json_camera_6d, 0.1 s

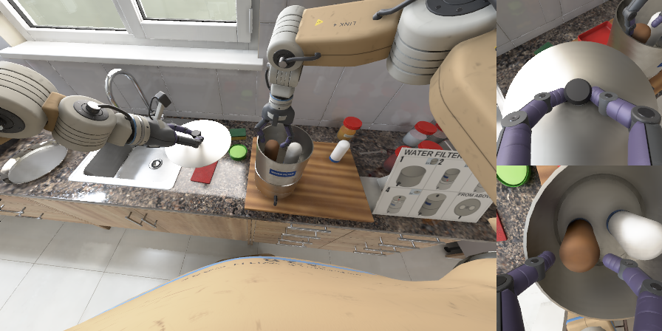R 84 -81 565, -1 58 82, 95 27 -18, 52, tips 0 -35 146, 0 34 147. L -151 -84 473, 47 -8 88, 77 52 -37, 20, tips 0 17 145, 0 -19 145. Base. Head -7 54. Camera 707, 0 -58 -81
{"right": {"position": [0.084, -0.081, 0.565], "rotation": [0.327, -0.769, 0.549, 0.945, 0.271, -0.183], "gripper": 0.052, "thumb": [0.000, -0.035, 0.146], "index": [0.000, 0.034, 0.147]}, "left": {"position": [-0.151, -0.084, 0.473], "rotation": [0.424, -0.853, -0.304, 0.775, 0.516, -0.366], "gripper": 0.020, "thumb": [0.000, 0.017, 0.145], "index": [0.000, -0.019, 0.145]}, "base": [0.000, 0.000, 0.000], "head": [-0.120, 0.949]}

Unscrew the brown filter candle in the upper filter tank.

{"right": {"position": [0.084, -0.081, 0.565], "rotation": [0.738, -0.549, 0.393, 0.675, 0.605, -0.423], "gripper": 0.054, "thumb": [0.000, -0.035, 0.146], "index": [0.000, 0.035, 0.147]}, "left": {"position": [-0.151, -0.084, 0.472], "rotation": [0.424, -0.853, -0.304, 0.775, 0.515, -0.366], "gripper": 0.005, "thumb": [0.000, -0.011, 0.131], "index": [0.000, 0.022, 0.120]}, "base": [0.000, 0.000, 0.000], "head": [-0.119, 0.948]}
